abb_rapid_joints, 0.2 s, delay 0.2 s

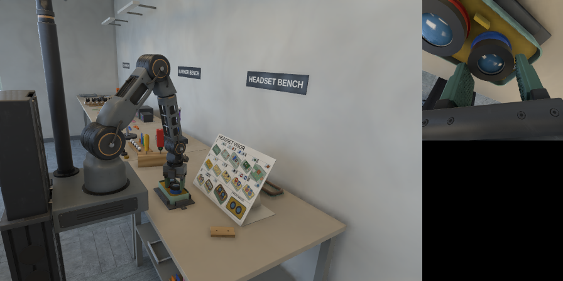R joints -15 33 135 2 11 -35, 356 79 80, 1 1 -100, 74 -68 0, 57. Torso joints 585. Base. Camera -47 -870 610, 50 82 -29, 86 -51 5
MoveAbsJ [-14.6,33.4,135.1,2.0,11.1,-34.7], vmax, fine, tool0;
g_MoveTo 57.3;
Set_torso [585.4];
Set_base [0.0,0.0,0.0];

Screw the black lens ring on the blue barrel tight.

MoveAbsJ [-13.7,34.1,133.2,0.1,12.3,-89.0], vmax, fine, tool0;
